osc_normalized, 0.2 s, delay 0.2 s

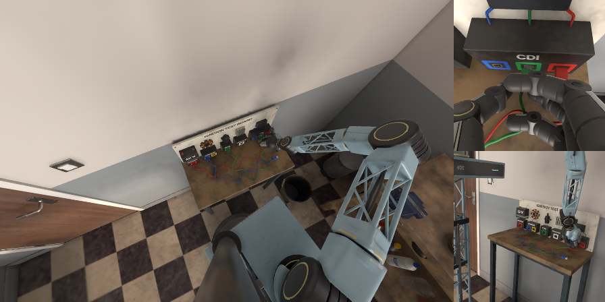R 514 568 60, 6 61 -79, 99 -15 -5, 21, tips 0 -37 179, 30 -19 146, 0 7 175, -30 -19 147. Base. Head 56 66. Camera -27 253 1132, 23 34 -91, 83 -56 0

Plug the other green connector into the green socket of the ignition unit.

[0.003, 0.002, 0.003, -0.004, -0.006, 0.007, 0.78, 0.000, 0.000, 0.000, 0.000, 0.000, 0.000, 0.000, 0.000, 0.000, 0.000, 0.000, 0.000, 0.000, 0.000, 0.000, 0.000, 0.000]
